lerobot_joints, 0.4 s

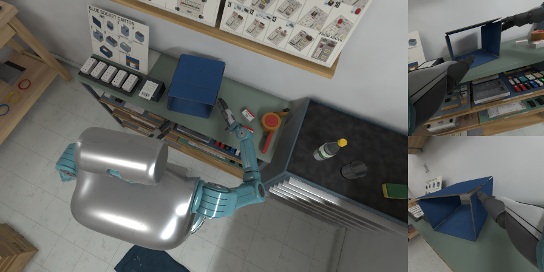R joints 19 34 -29 86 93 -35 2, 494 -138 962, -2 84 -55, 99 8 9, 30, tips 55 104 75, 27 143 97, 5 153 102. L joints -9 37 -46 123 -18 -41 80, 311 84 896, 17 -48 -86, -98 -3 -18, 30, tips 55 -104 74, 26 -143 96, 4 -153 102. Torso joints 431. Base. Camera -14 -236 2072, 32 10 -94, 27 -96 -1
{"right_j1.pos": 18.6, "right_j2.pos": 34.4, "right_j3.pos": -28.5, "right_j4.pos": 85.9, "right_j5.pos": 92.8, "right_j6.pos": -34.6, "right_j7.pos": 1.7, "right_grip.pos": 31, "right_thumb_x.pos": 55.1, "right_thumb_y.pos": 103.6, "right_thumb_z.pos": 74.8, "right_index_x.pos": 26.6, "right_index_y.pos": 143.4, "right_index_z.pos": 97.0, "right_middle_x.pos": 4.6, "right_middle_y.pos": 153.0, "right_middle_z.pos": 101.8, "left_j1.pos": -8.8, "left_j2.pos": 37.1, "left_j3.pos": -45.5, "left_j4.pos": 122.9, "left_j5.pos": -18.4, "left_j6.pos": -41.1, "left_j7.pos": 79.7, "left_grip.pos": 31, "left_thumb_x.pos": 55.4, "left_thumb_y.pos": -103.8, "left_thumb_z.pos": 74.2, "left_index_x.pos": 26.3, "left_index_y.pos": -143.3, "left_index_z.pos": 96.4, "left_middle_x.pos": 4.2, "left_middle_y.pos": -153.5, "left_middle_z.pos": 102.0, "t1.pos": 431.0, "forward.pos": 0.0, "left.pos": 0.0, "turn_left.pos": 0.0}

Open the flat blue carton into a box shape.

{"right_j1.pos": 13.1, "right_j2.pos": 29.3, "right_j3.pos": -27.5, "right_j4.pos": 88.5, "right_j5.pos": 93.8, "right_j6.pos": -26.0, "right_j7.pos": 20.8, "right_grip.pos": 31, "right_thumb_x.pos": 55.2, "right_thumb_y.pos": 103.5, "right_thumb_z.pos": 74.8, "right_index_x.pos": 26.5, "right_index_y.pos": 143.4, "right_index_z.pos": 97.0, "right_middle_x.pos": 5.0, "right_middle_y.pos": 152.7, "right_middle_z.pos": 102.4, "left_j1.pos": -14.2, "left_j2.pos": 51.0, "left_j3.pos": -31.8, "left_j4.pos": 119.5, "left_j5.pos": 1.2, "left_j6.pos": -14.4, "left_j7.pos": 98.4, "left_grip.pos": 30, "left_thumb_x.pos": 55.4, "left_thumb_y.pos": -103.8, "left_thumb_z.pos": 74.2, "left_index_x.pos": 26.4, "left_index_y.pos": -143.2, "left_index_z.pos": 96.5, "left_middle_x.pos": 4.2, "left_middle_y.pos": -153.4, "left_middle_z.pos": 102.1, "t1.pos": 431.0, "forward.pos": 0.0, "left.pos": 0.0, "turn_left.pos": 0.0}
